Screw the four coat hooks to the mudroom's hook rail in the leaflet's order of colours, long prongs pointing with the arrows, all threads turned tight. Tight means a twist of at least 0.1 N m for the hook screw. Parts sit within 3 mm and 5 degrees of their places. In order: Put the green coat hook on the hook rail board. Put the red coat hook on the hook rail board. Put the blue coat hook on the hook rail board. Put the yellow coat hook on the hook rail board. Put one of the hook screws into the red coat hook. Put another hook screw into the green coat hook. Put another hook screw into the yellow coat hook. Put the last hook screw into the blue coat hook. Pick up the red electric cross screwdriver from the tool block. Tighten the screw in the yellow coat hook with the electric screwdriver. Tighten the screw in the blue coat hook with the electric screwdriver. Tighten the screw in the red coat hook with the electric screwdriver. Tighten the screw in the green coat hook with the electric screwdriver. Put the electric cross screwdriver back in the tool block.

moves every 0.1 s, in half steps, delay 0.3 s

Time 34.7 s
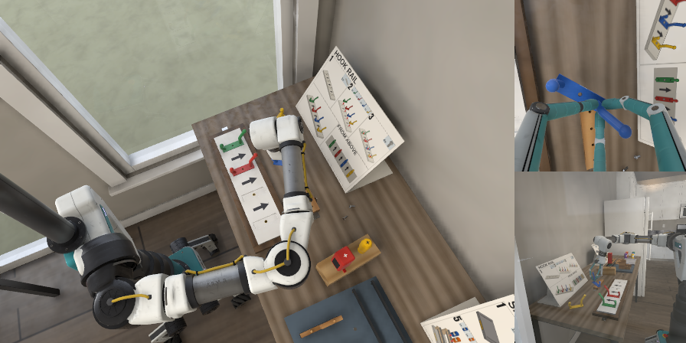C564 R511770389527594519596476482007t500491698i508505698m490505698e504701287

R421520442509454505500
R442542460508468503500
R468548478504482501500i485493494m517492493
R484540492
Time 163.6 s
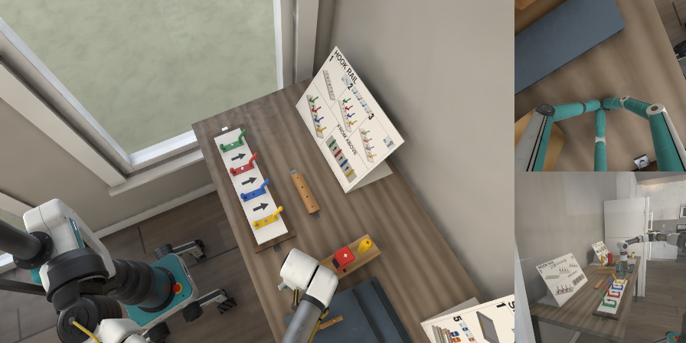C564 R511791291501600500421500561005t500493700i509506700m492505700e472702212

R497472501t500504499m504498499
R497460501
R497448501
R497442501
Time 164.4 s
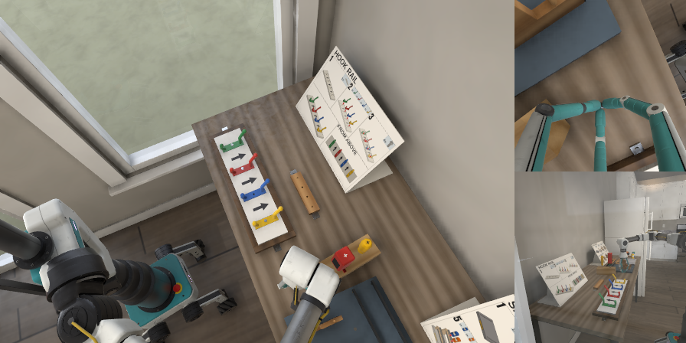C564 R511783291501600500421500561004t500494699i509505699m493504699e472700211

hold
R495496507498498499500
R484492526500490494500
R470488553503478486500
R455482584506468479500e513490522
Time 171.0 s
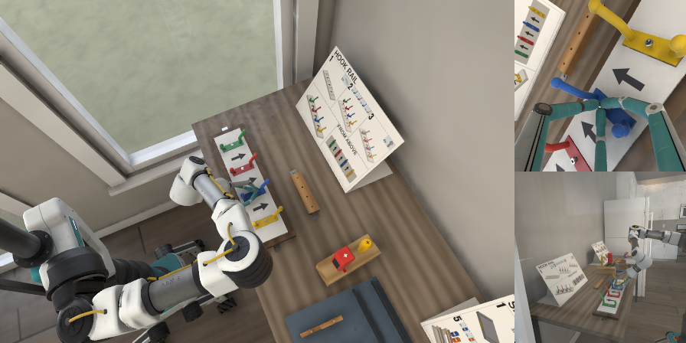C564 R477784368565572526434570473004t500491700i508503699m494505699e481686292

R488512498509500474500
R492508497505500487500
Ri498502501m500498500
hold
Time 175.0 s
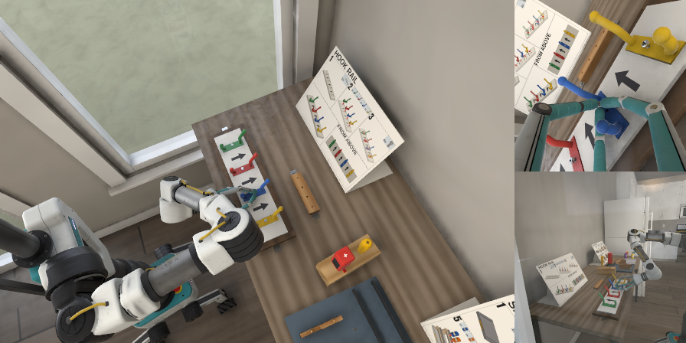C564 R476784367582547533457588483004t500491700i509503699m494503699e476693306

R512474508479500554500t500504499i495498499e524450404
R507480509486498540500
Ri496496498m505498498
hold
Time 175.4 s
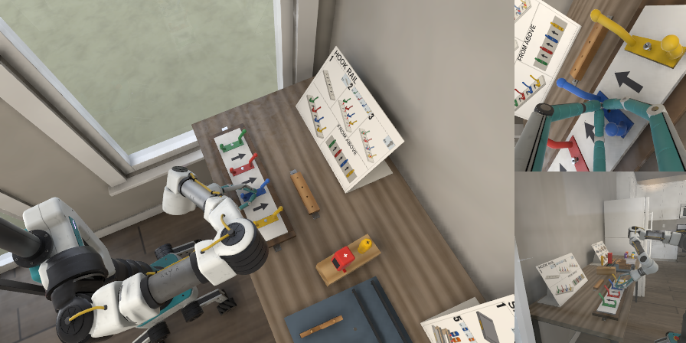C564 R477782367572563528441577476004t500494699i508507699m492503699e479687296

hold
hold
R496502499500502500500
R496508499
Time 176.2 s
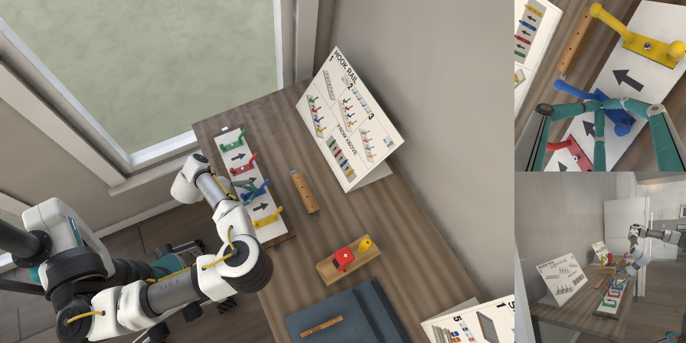C564 R477782368560577524429564471003t500494699i508506699m493503699e481683288

R494508498505500487500
R489510494509500476500
R485512495513500464500
R483514494514500460500e477530575
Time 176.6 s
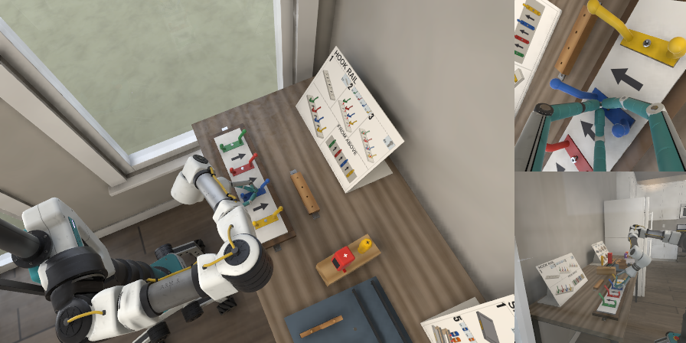C564 R477783368561575525430566472004t500492700i509504699m493503698e481685289

R484514496517500459500i497501500m504499499
R486514497515500463500
R490510499511500476500t500508497i498503500m501497499
R492506497505500487500
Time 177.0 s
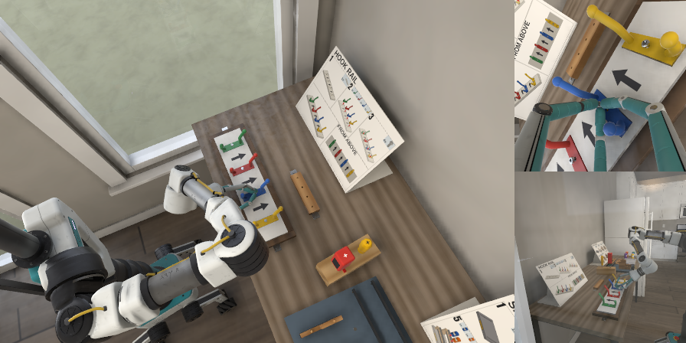C564 R477784367574560530445580478003t500490700i508502698m495503698e479688297

R496504499
hold
hold
R496498501
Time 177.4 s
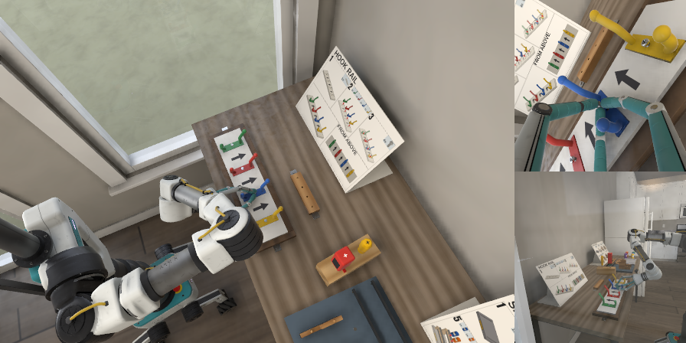C564 R476784367582547533457588483004t500490700i509503698m495503698e475693307

R497492501498500506500
R504484501491500520500
R511476504484500539500
R515472505479500552500i496500500m502496499e531440396
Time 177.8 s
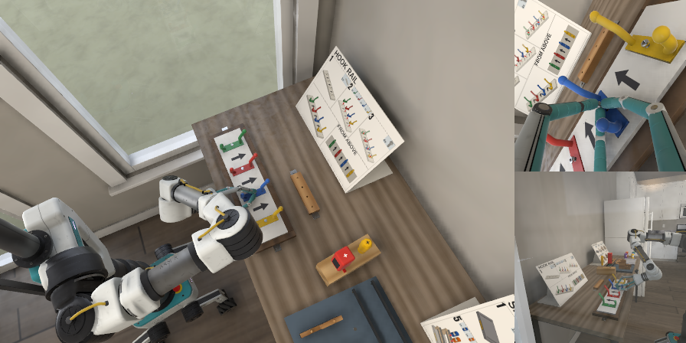C564 R476784367582546533457589483004t500491700i509503698m494503698e475693307

R514474507480500555500t500504499i496498499m504497499e525452401
R507480509486498540500
Ri496496498m505498498
hold
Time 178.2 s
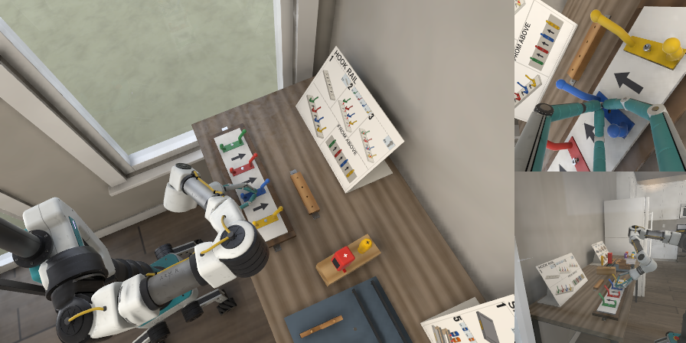C564 R477782367569567527438574475003t500494699i508507700m493502698e479686296

hold
hold
R498472499
R499446502499500502500
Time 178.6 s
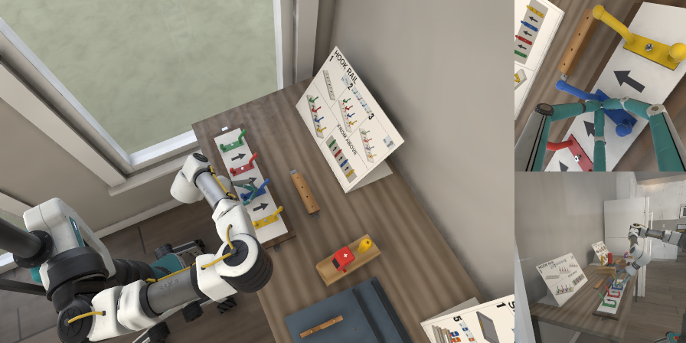C564 R478781368560577524429564471003t500494699i508506699m493502698e481682288

R507414511497502508500m505499498
R518406521495502515500e496454458
R538420541489502530500
R556448556485502541500
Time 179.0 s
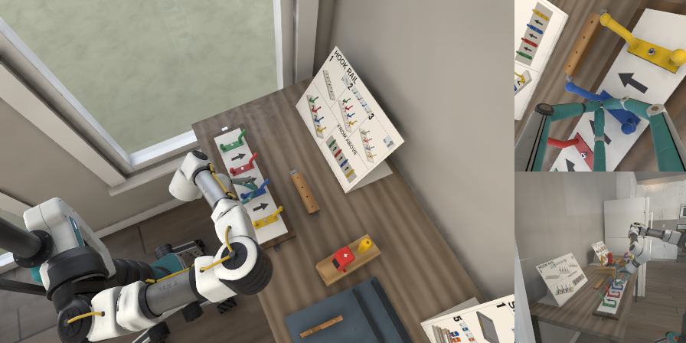C564 R478775368559577524429564471003t500494699i508506699m493502698e481680286

R567482567482502549500
R572506572482500551500
R570524572482500551500
R569534569482500549500
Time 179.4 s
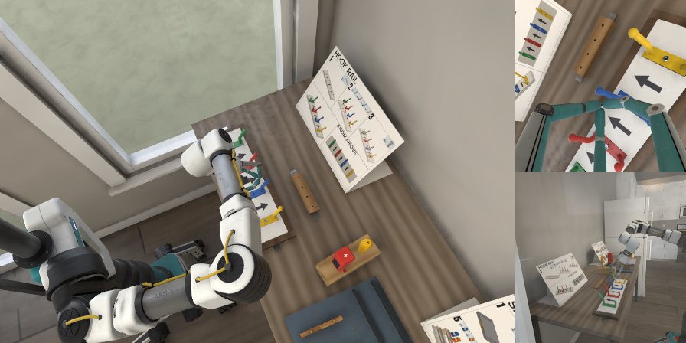C564 R484763375544588517418547468003t500494699i509506699m494503698e480675282

R559550560487502542500
R547562547490502535500t500503499i496496498m505499499
R530568530493500521500
R517566517496500511500
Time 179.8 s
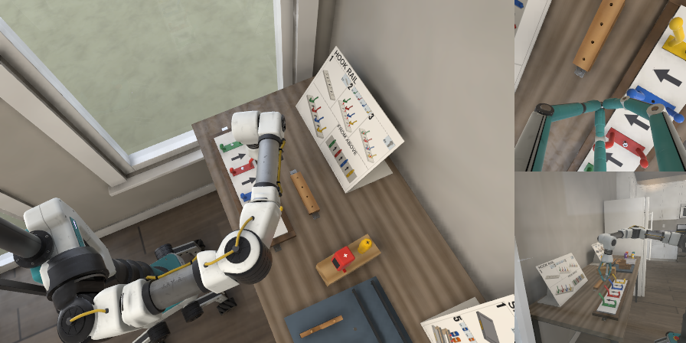C564 R495769387514599505407514465003t500494699i509506699m494503698e481687292

R506556506
R501546503
R501538503
R505534504
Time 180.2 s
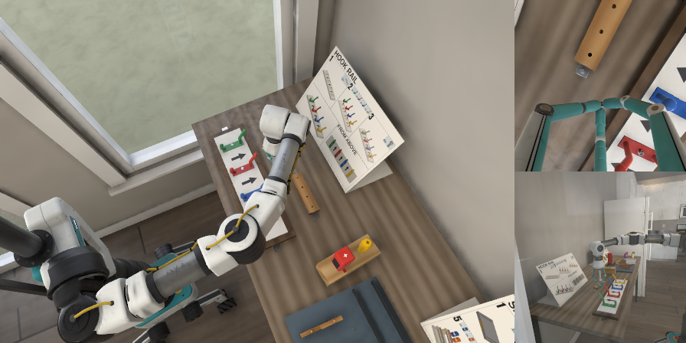C564 R499781391499600500406499465003t500494699i509506700m494504698e477699305

R506528502501500498500
R506522502
R504514501
R501508503
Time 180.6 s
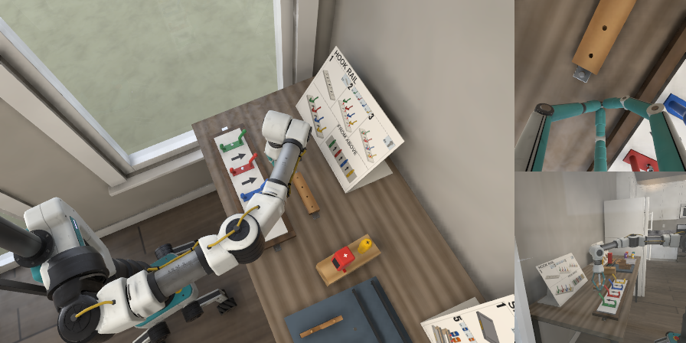C564 R500788392500600500406500465003t500494699i509506700m494504698e477703306

R499504502i494498498
hold
hold
hold
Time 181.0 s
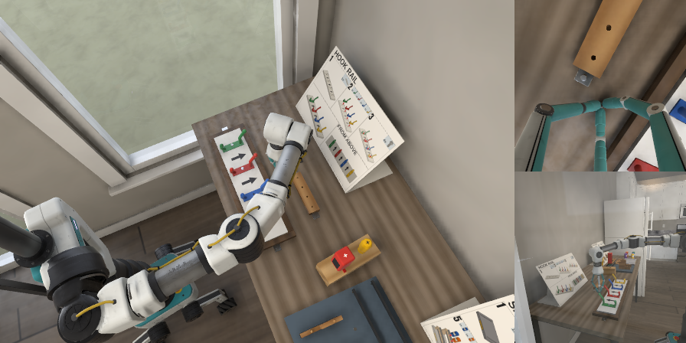C564 R501791392500600500406500465003t500494699i509505699m494504698e476705307

hold
hold
R496500499
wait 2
Rt500502500i496498499m503499499
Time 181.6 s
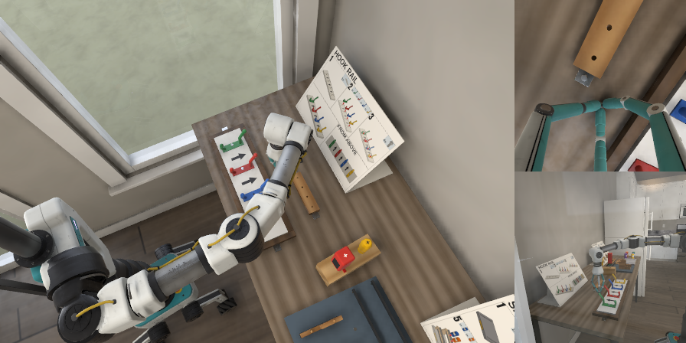C564 R502791392500600500406500465003t500494699i509506699m494504698e476705307

Rt500501500i499499500m501500500
Rt500500499i501500500m499500500
Rt500499499i501501500m499501500
Rt500498500i502502500m498501500
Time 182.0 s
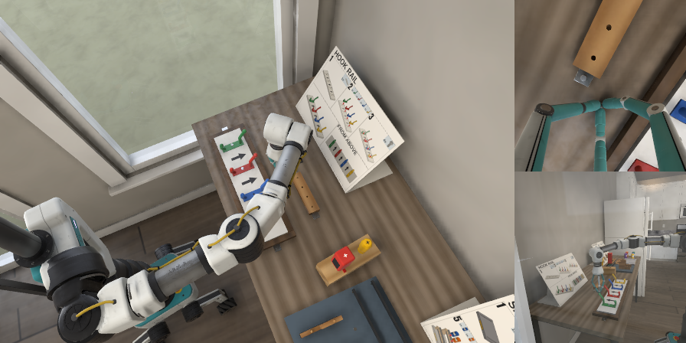C564 R501791392500600500406500465003t500494700i509505699m494504698e476705307

Rt500498500i502502500m498502500
Rt500493500i505503500m495503500
Rt500492500i505503500m494504500
Ri503502500
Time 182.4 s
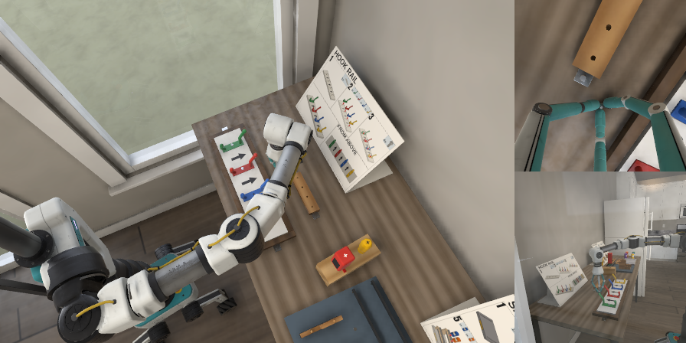C564 R501792392500600500406500465008t500492699i511507699m492505699e476706307

Rt500497500i500499500m497501501
Ri499499500
R498494499
R498488499
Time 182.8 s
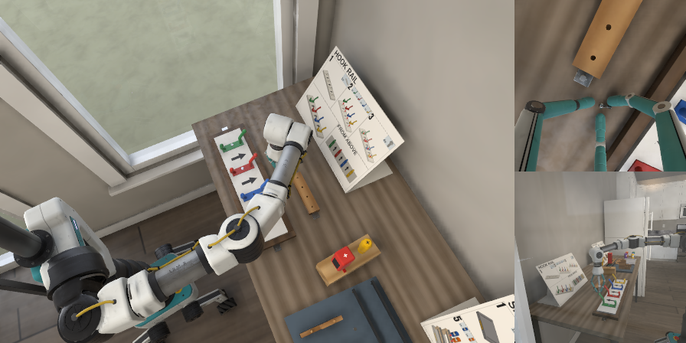C564 R501792392500600500406500465022t500483699i515509699m485509699e476706307

R496472501
R496456501
R497438501
R498432499
R498448499
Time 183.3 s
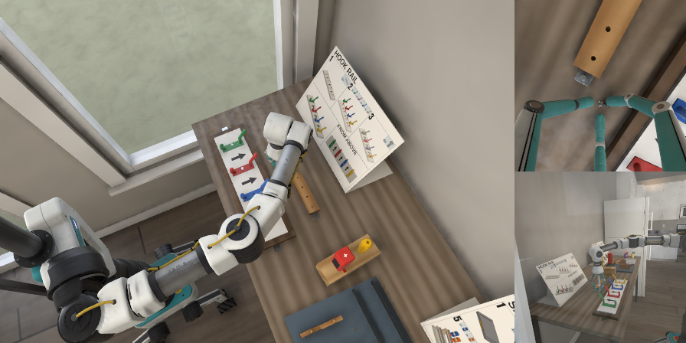C564 R501789392500600500406500465022t500483699i515508699m485508700e476705307

hold
R496492501
hold
hold
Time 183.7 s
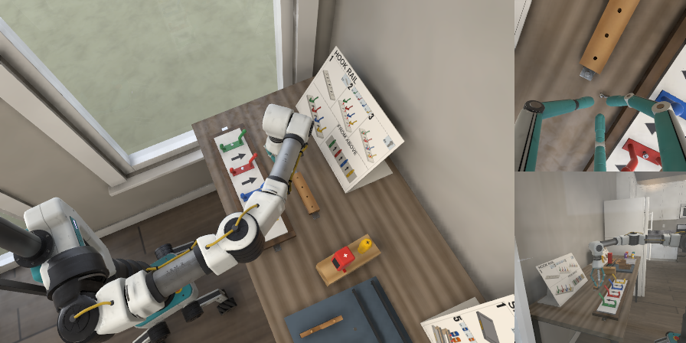C564 R502779392500600501406500465022t500483699i515508699m485508700e477699306

hold
hold
R496510499500484500500
R495524496500466500500
R495540496500452500500
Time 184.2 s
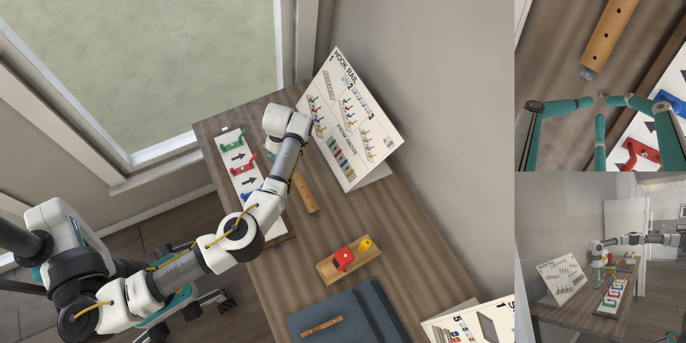C564 R501779392500600500406500465022t500483699i515508699m485508700e476699306

R495546496500448500500
R494544498500462500500
R494538498
R496530499
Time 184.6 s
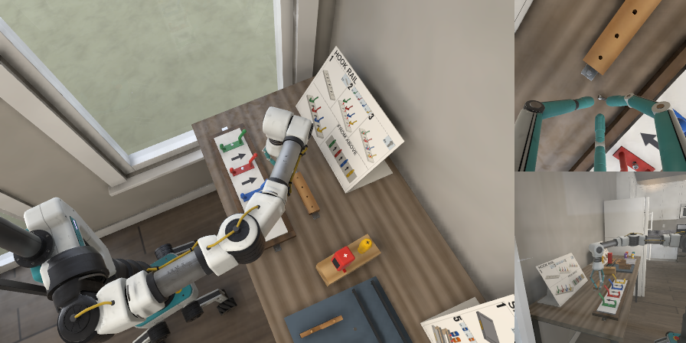C564 R501784392500600500415500447022t500483699i515508699m485508700e477701306

R497520501
R497510501
hold
hold
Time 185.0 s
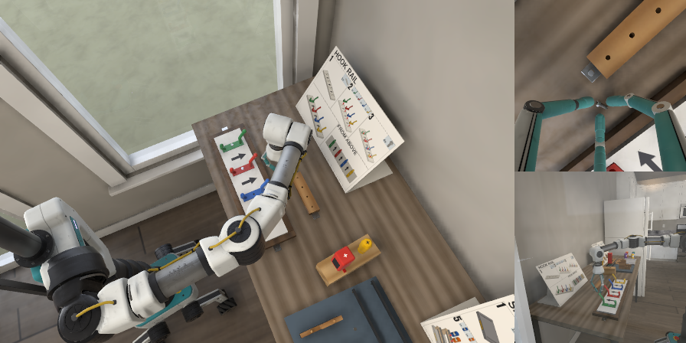C564 R501791391500600500423500437022t500483699i515508699m485508700e477705306

hold
Rt500502500i498499500m503499500
Rt500504500i496498500m505498500
Ri496498500
Rt500504500i496498500m504498500
Rt500504500i496498500m504497500
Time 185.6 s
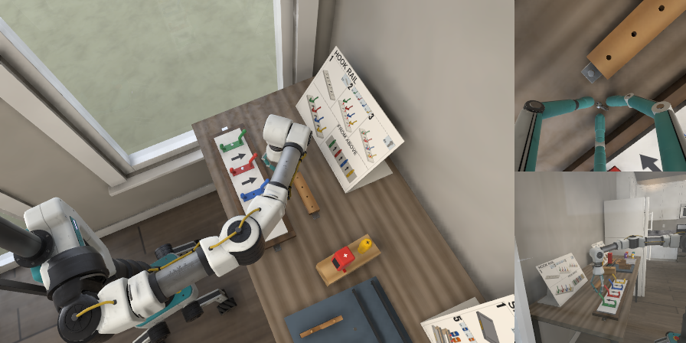C564 R501792391500600500423500437021t500483699i515508699m485508700e477706306

Rt500504500i496498500m504497500
Rt500504500i496498500m504497500
Rt500504500i496498500m505498500
Rt500502499i497498498m504498498
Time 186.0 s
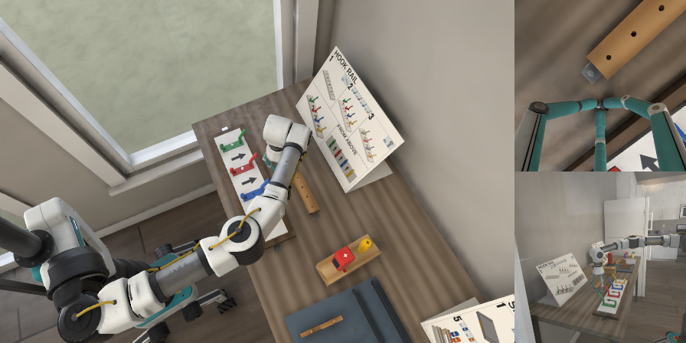C564 R501792391500600500423500437009t500489699i509505699m491505700e477706306

Rt500503498i495497497m506497497
R498498499m505497497
R497492501
R497484501
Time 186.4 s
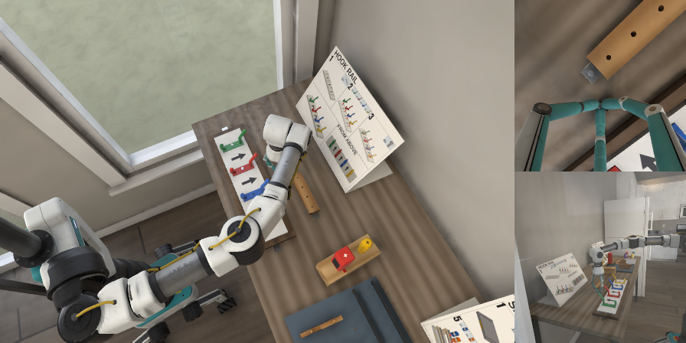C564 R501792391500600500423500437005t500491699i507504699m493504700e477706306

R496472501
R496460499
R498446499
R497442501
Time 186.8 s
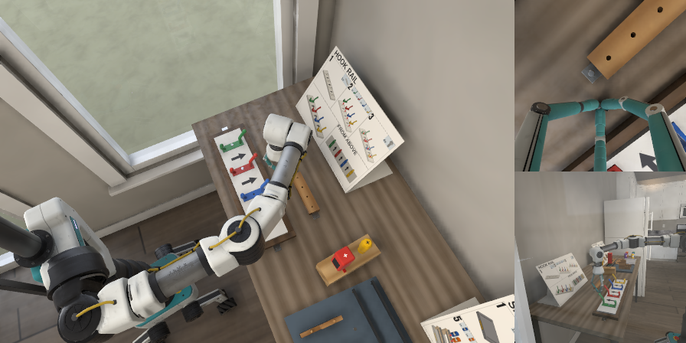C564 R501790391500600500423500437004t500491699i507504699m493504699e477706306

R496458501
R496478501
hold
hold
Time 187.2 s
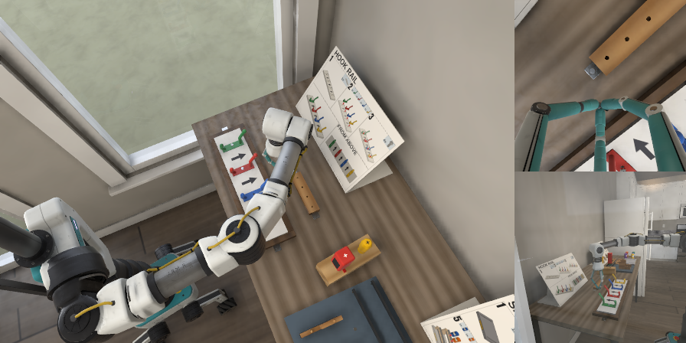C564 R501782391500600500423500437004t500491699i507504699m493504699e477701305

R492470497501500496500
R486444491503502492500e506460477
R471426475507508479500
R452426457513514471500i496497499m504496498
R434436442519520460500
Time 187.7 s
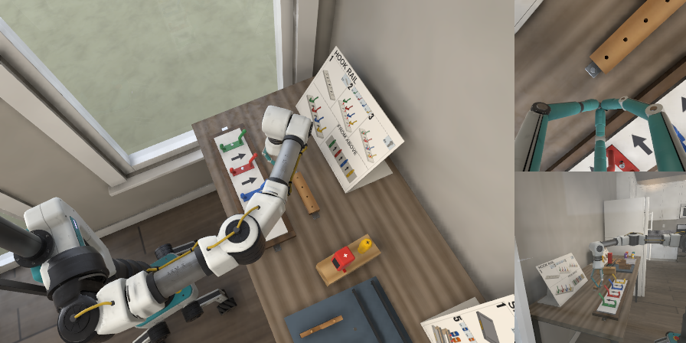C564 R501780391500600500423500437004t500491699i507504699m493504699e477700305

R424446434524522456500
R419458430526522452500
R415466429528522453500
R422490434528522457500
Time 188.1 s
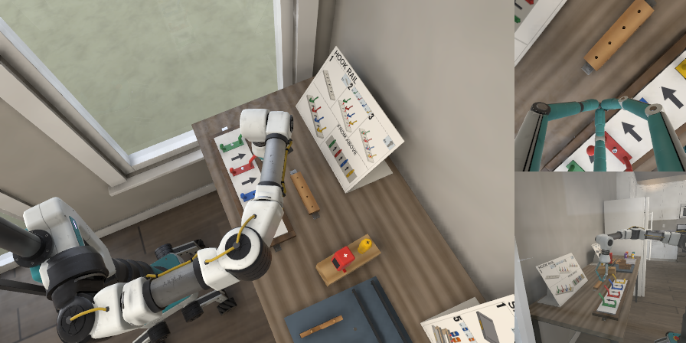C564 R494766384521597508419522445004t500491699i507504699m493503699e481682287

R432522440527518461500
R450550456521514471500
R466566475512508483500e502524530
R483570489
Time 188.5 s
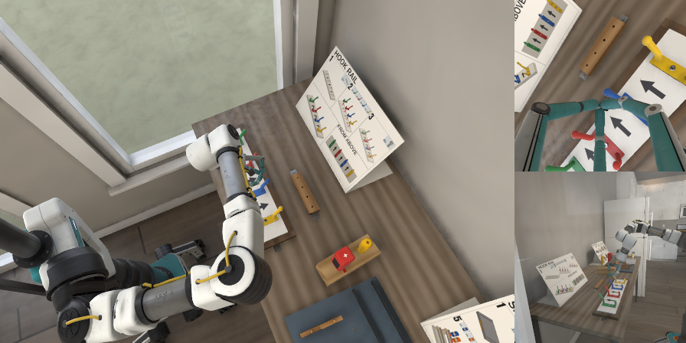C564 R483761374547586519423550460004t500491699i507504699m493503699e480673280

R491568495501502498500
R497560497
R498546499e504530512
R497530501e500516511
